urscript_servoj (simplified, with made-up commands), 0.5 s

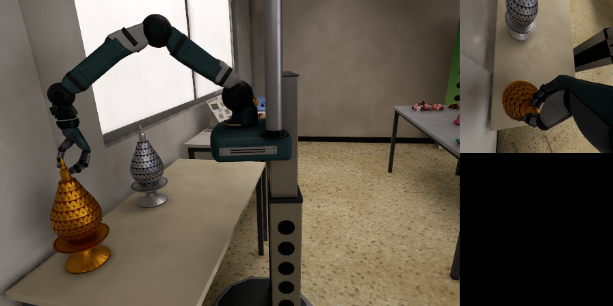R joints -21 42 83 55 164, 628 208 368, 49 36 -80, -64 -48 -61, 24, tips 18 28 124, 23 65 125, 7 69 126. Torso joints 783. Base. Camera -9 1052 677, 10 -94 -31, -99 -8 -6
servoj([-0.3616, 0.7319, 1.4434, 0.9626, 2.8631])
rq_move(191)
set_thumb([0.018, 0.028, 0.124])
set_index([0.023, 0.065, 0.125])
set_middle([0.007, 0.069, 0.126])
set_torso([0.783])
set_base([0.000, 0.000, 0.0000])

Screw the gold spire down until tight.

servoj([-0.3651, 0.7333, 1.4437, 0.9575, 2.8627])
rq_move(134)
set_thumb([0.015, 0.017, 0.124])
set_index([0.023, 0.075, 0.125])
set_middle([0.006, 0.077, 0.125])
set_base([0.000, 0.000, 0.0007])
